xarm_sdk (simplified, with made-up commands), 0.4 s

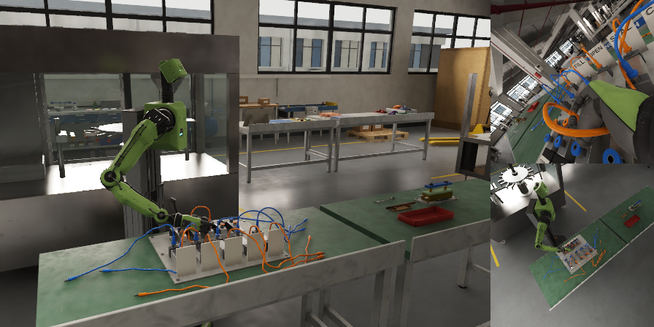R 392 -291 941, 57 79 -21, 80 -60 -6, 0, tips 18 38 105, 19 57 108, 6 46 63, -10 43 55. Base. Camera 983 -1862 1629, -26 94 -24, 96 27 1
arm.set_servo_cartesian([392.1, -290.5, 940.7, -163.5, -77.6, 37.2])
arm.set_gripper_position(0)
arm.move_thumb(17.8, 38.2, 105.1)
arm.move_index(18.8, 57.4, 108.1)
arm.move_middle(6.4, 45.7, 62.5)
arm.move_ring(-10.1, 43.0, 55.2)
base.move(0.0, 0.0, 0.0)

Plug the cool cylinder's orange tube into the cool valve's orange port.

arm.set_servo_cartesian([389.2, -294.3, 931.6, -162.0, -77.4, 34.8])
arm.move_thumb(22.4, 64.8, 84.2)
arm.move_index(24.9, 30.9, 86.0)
arm.move_middle(6.4, 45.7, 62.6)
